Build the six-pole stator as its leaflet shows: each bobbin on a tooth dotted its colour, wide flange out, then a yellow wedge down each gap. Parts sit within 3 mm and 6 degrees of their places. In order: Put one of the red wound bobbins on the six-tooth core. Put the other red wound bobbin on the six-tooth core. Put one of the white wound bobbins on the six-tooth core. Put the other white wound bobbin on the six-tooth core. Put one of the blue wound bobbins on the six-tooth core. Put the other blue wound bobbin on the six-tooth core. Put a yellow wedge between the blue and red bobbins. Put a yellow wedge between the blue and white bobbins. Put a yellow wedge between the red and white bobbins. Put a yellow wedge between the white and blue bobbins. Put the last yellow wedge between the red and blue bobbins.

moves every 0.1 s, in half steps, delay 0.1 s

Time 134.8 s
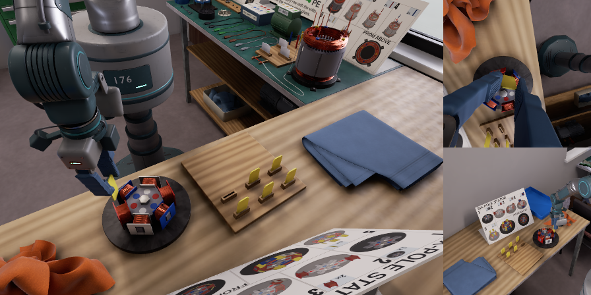C545 R445610339499599511500489599029e433479399

hold
R500504500
R500512500
R500518500
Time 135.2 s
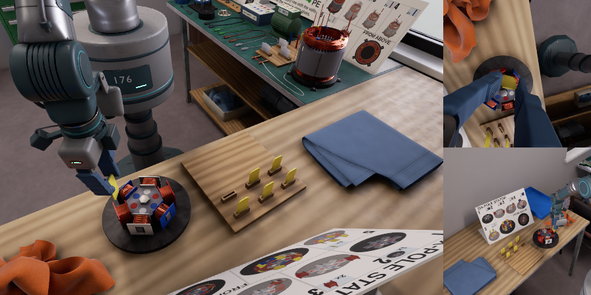C545 R446610339499599511500489599029e433479399

R500520502
R500526502
R500532504
R500532502
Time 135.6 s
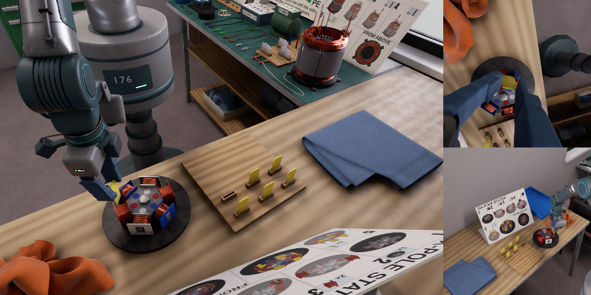C545 R446615339499599511500489599029e434482397

R500528502
R500518502
R500512502
R500506502
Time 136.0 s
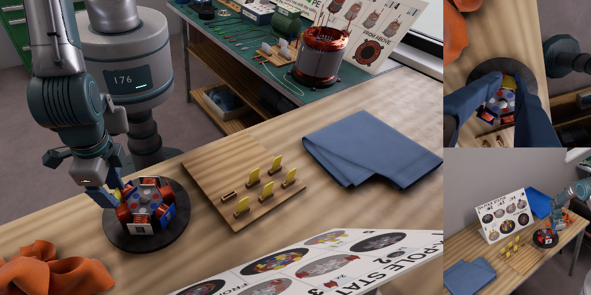C545 R446621339499599511500489599029e434486395

R500502502
hold
hold
R500498502500500500510
R500498502500500500505
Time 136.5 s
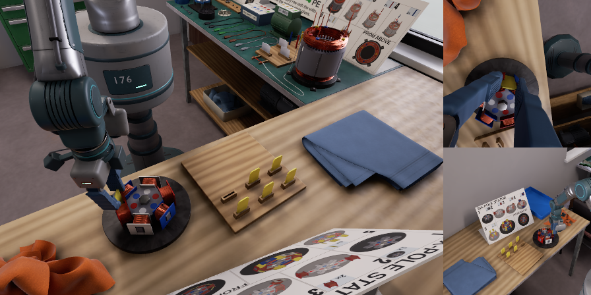C545 R446622339499599511500489599029e434486394

hold
hold
hold
hold
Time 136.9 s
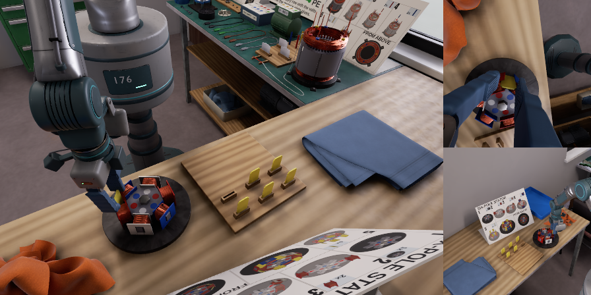C545 R445622339499599511500489599034e434487394

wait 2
R500476504
R502456506
R514448504500502500500
R530458502500506500500
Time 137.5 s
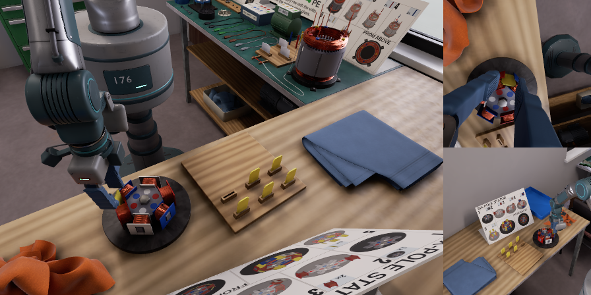C545 R446618339499599511500489599034e434484396

R560472498500514500500
R588480496500526500500
R610490497502538500500
R618494496502546498500
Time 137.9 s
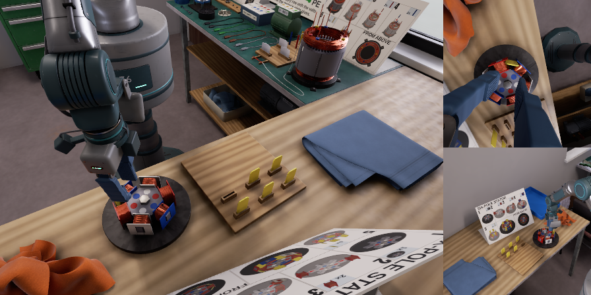C545 R457612338500599511511489599034e439482399

R621498494500552498500
R621496496499556498500
R623496496501558497500
R622498494501556497500
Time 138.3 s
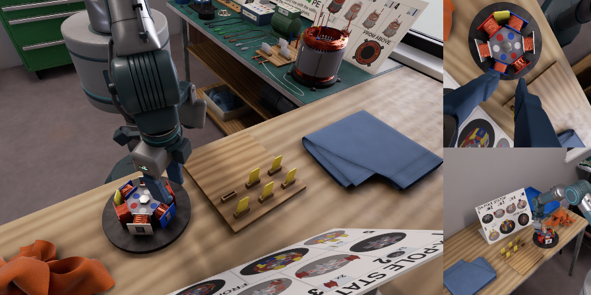C545 R482612337504599510545489588034e451487399

R620502494501552497500
R616504494499546498500
R599508496499534499500
R578512496500524497500
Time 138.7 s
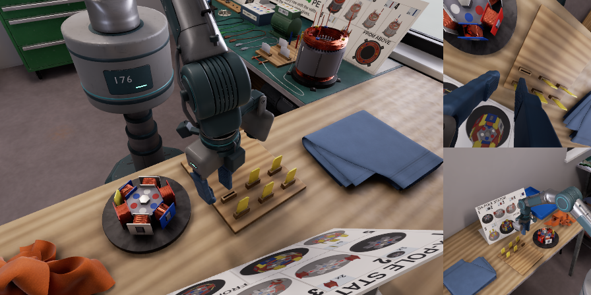C545 R507612335508599509575488565034e463495400

R547514499500514497500
R524512498
R507508500
R500504500
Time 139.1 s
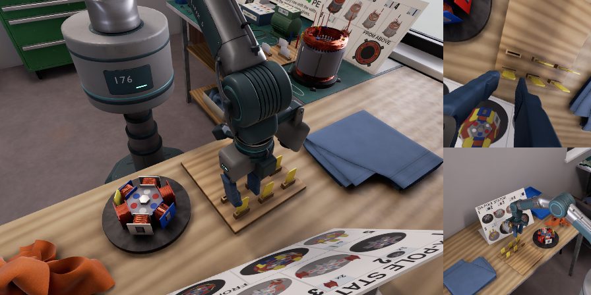C545 R519615334509599508582488556034e469503399

hold
hold
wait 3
R494496501
hold
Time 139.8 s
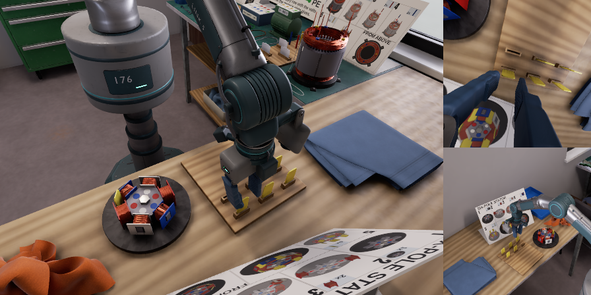C545 R520616334510599507582488556034e469503399

hold
hold
R496516502
R496532502498502499500
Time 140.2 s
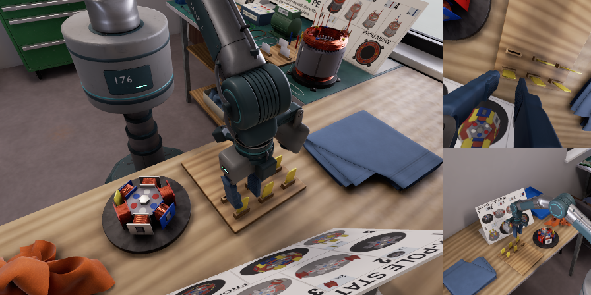C545 R519616334510599507582488556034e469503399

R496534502
R499520502
R496510502
R494504501
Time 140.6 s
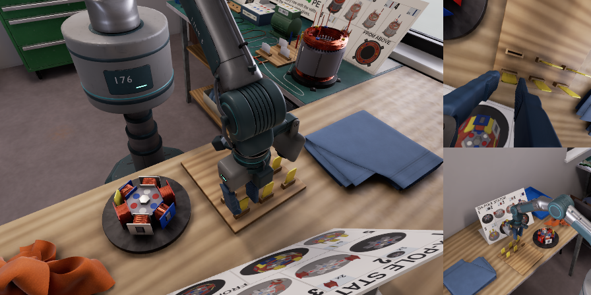C545 R519622334510599507582488556034e470506398

R494500498
hold
hold
hold
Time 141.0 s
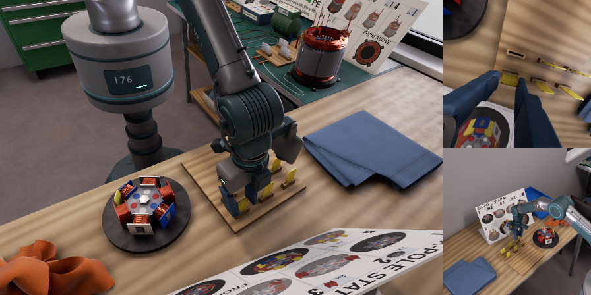C545 R519623334510599507582488556034e470507398

R498496503500500500490
hold
hold
hold
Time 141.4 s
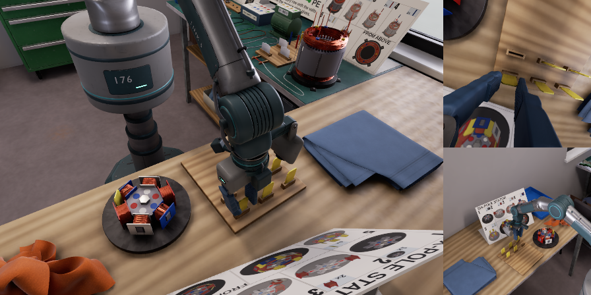C545 R519623334510599507582488556029e470507398

hold
R497496501500500500494
hold
hold
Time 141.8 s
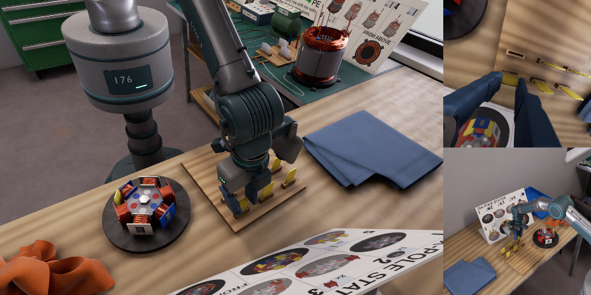C545 R519623334510599507582488556029e470507398

hold
R499472502
R499444502
R494424501
R487426501
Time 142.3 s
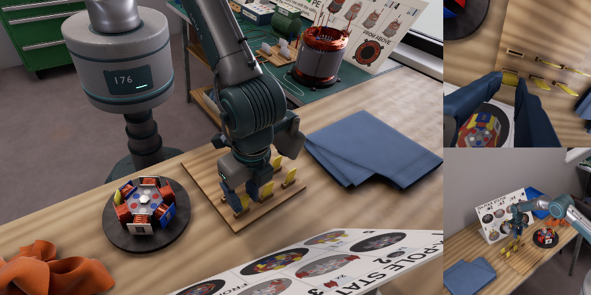C545 R519618334510599507582488556029e469504399

R475434498500502500500
R464446492
R449460490500502500500
R436474488
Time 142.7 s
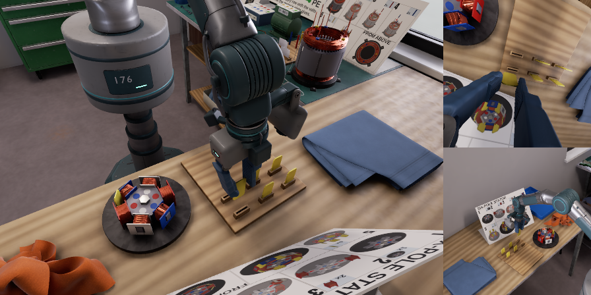C545 R515605333510599506583488555029e465494401

R417486484499504502500
R401492480499504502500
R389496476499506502500
R386496475
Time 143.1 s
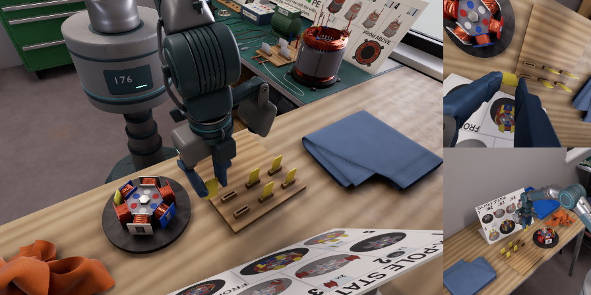C545 R499602329510599505584489553029e456488400

R396504478499504502500
R412510484
R436522490499502502500
R462530494499502502500
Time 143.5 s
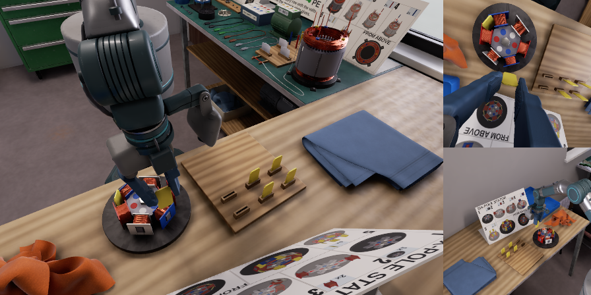C545 R477603325510599505585489551029e446486398

R483530497
R496522500
R499512502
R500506504
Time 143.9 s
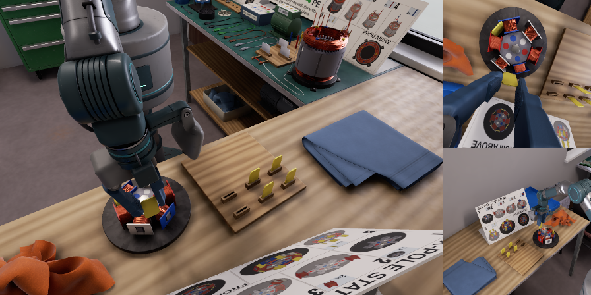C545 R472609323509599504586490550029e444489395

hold
R501498503
hold
hold
hold
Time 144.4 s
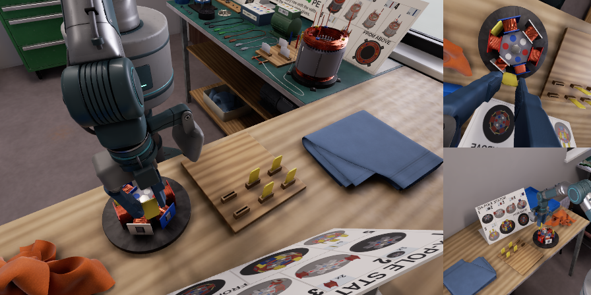C545 R472610324509599504586490550029e444489395

hold
hold
R501498503
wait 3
R499504502499500502500
R499510502
R499516502
R499520502
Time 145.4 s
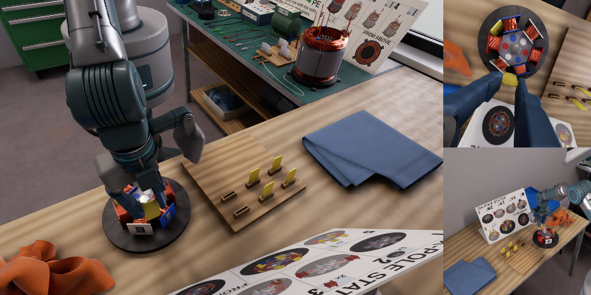C545 R472611324509600504586491550029e444490395

R499526502
R499532502
R499530502
R499526502
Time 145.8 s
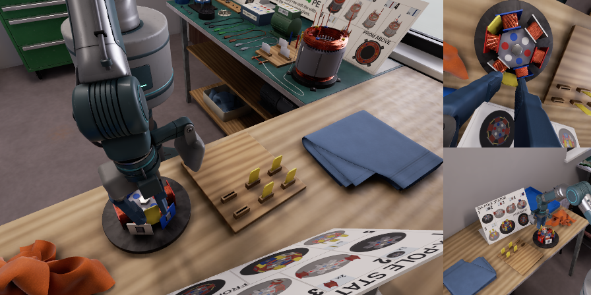C545 R472617324509600504586491550029e445493393

R501520503
R501514503
hold
R499500502
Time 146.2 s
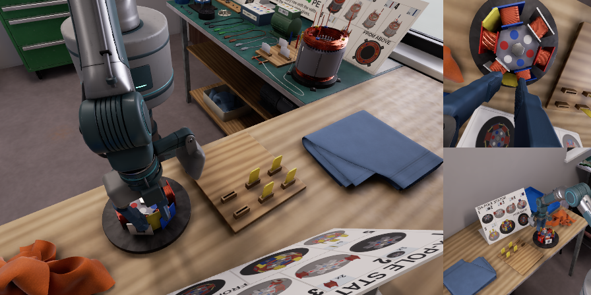C545 R472622323509600504586490550029e445496391

hold
R499500502
hold
hold
R499496502500502500510
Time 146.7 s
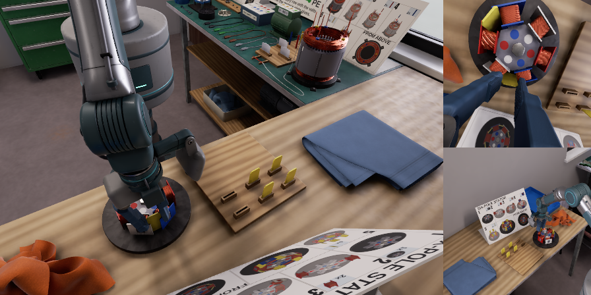C545 R472623323509600504586491550029e445497391

R499496502500502500505
hold
hold
hold
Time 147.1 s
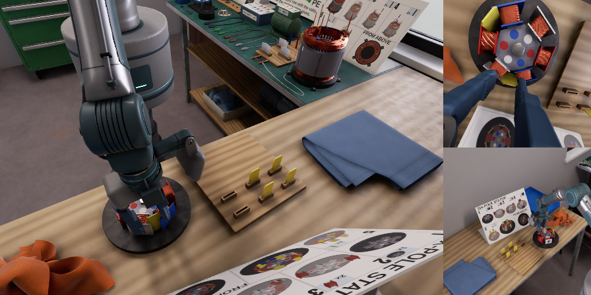C545 R472623323509600504586490549038e445497391

hold
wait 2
R500476504
R503454506
R515446511
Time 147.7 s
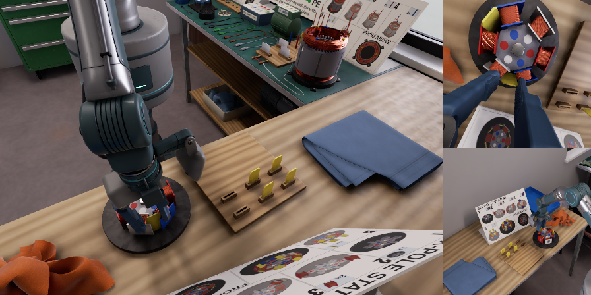C545 R472622323509600504586490549034e445496392

R529458519500498500500
R555470534
R576480549502498501500
R595488563503496499500
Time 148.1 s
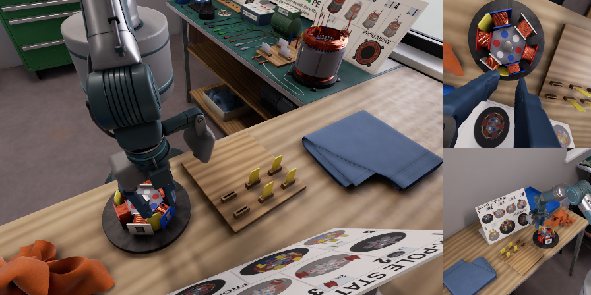C545 R478613327509600504586490550034e448489396

R602494567
R606496568501496498500
R605496566501494498500
R605498567502494497500
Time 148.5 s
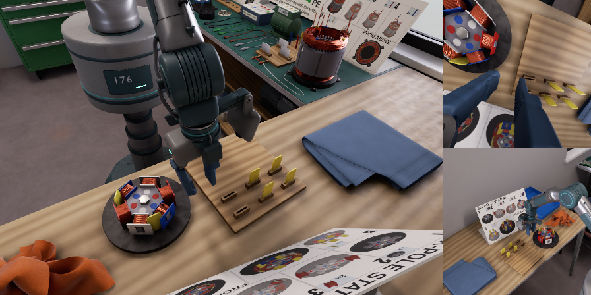C545 R499612340509600505585490552034e459487403

R601502564502496497500
R587506557
R569512545501498498500
R541514529
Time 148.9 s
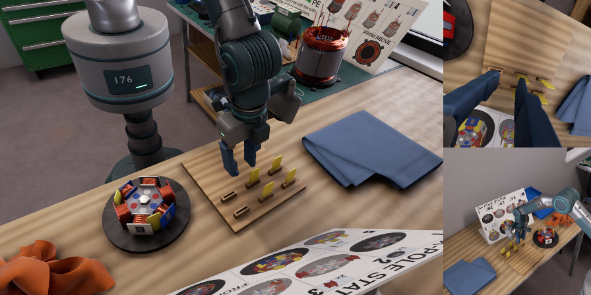C545 R520612353509599506583489555034e470488409

R521514516
R507508507
R502504504
hold
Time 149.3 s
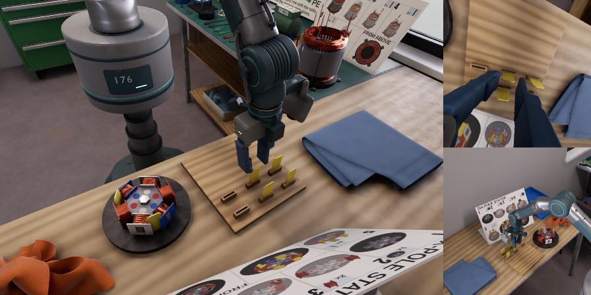C545 R527616357509599507583489555034e474491410

hold
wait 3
R496498499
hold
R494496501
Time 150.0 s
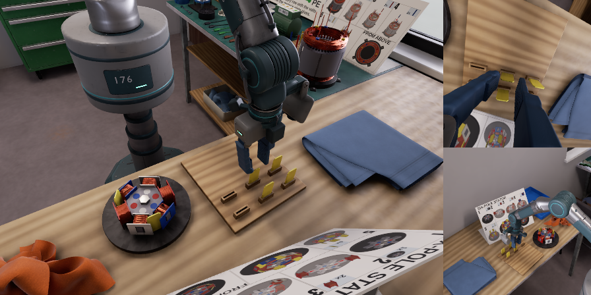C545 R527616357510599507583488555034e474491410

R496496502
hold
R497500501
R499514502500498500500
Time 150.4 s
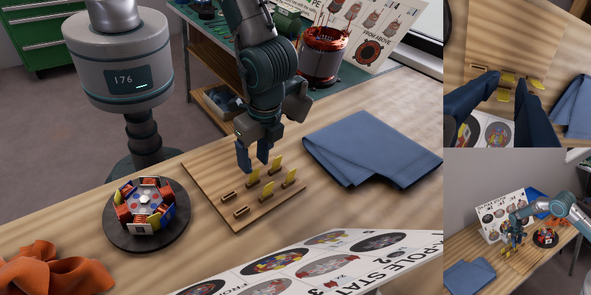C545 R527616357510599507583488555034e474491410

R499530502501498498500
R499532502
R497522501
R496510502500500500500
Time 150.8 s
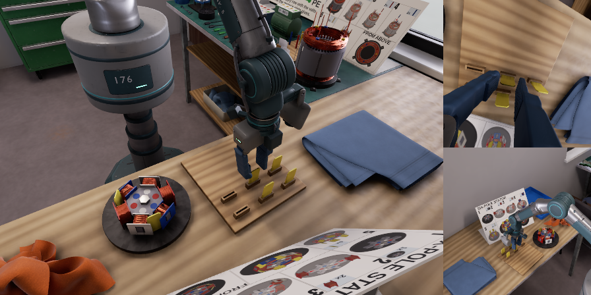C545 R527621356510599507582488556034e475494409

R494504501
hold
hold
hold
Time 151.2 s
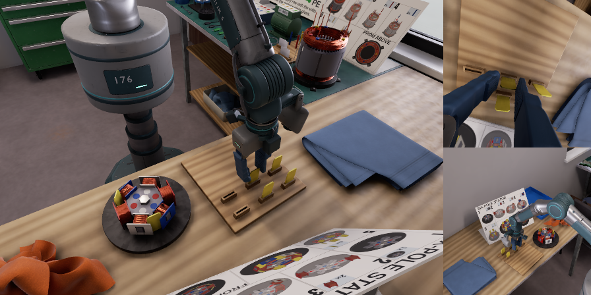C545 R526623356510599508582488556034e475496408

R497496501500500500490
hold
hold
hold
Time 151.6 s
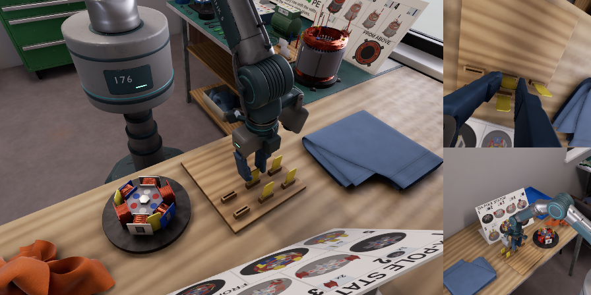C545 R526623356510599508582488556029e475496408

hold
R498496503500500500494
hold
hold
R497498501
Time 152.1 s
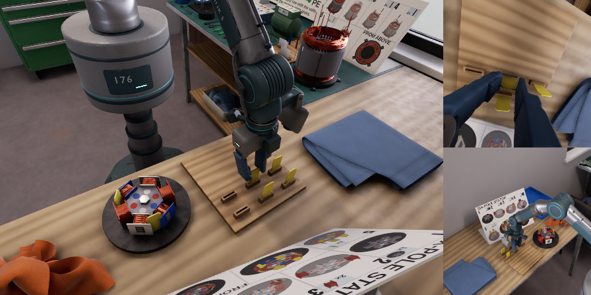C545 R526623357510599508582488556029e475496408

R497494501
R497470501
R497442501
R493424500498508499500
R486422500500516500500
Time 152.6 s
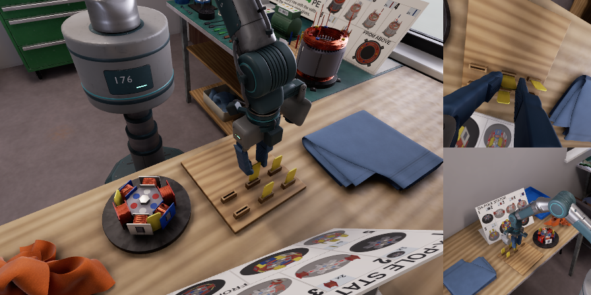C545 R526616356510599507582488555029e474492409

R472430496500524500500
R456446492502528501500
R436466488502536501500
R420480487500544500500
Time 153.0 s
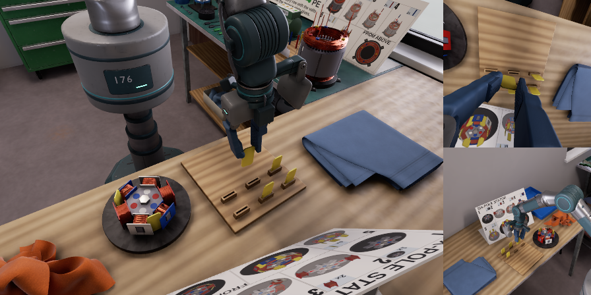C545 R520603355511599505591488539029e468482413

R401490483499556502500
R387492480499566502500
R378496479500570502500
R377498478500570502500
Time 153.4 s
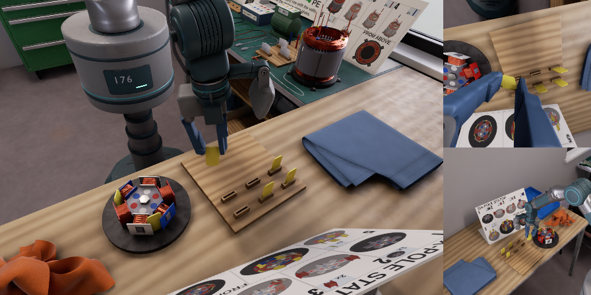C545 R499602351512599500599488498029e457474413

R386504479500560502500
R400510481500550502500
R425522489499536503500
R452530494499522503500
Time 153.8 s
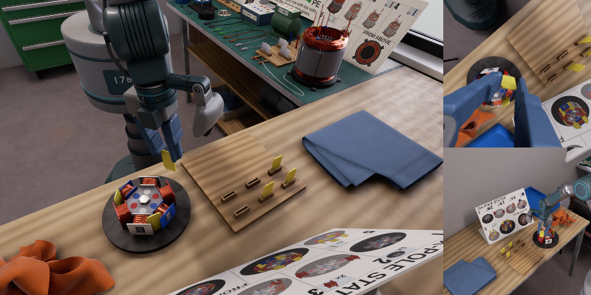C545 R476603347511599496590488458029e446470411

R479532497499510503500
R493526499500504500500
R500514500
R499506503
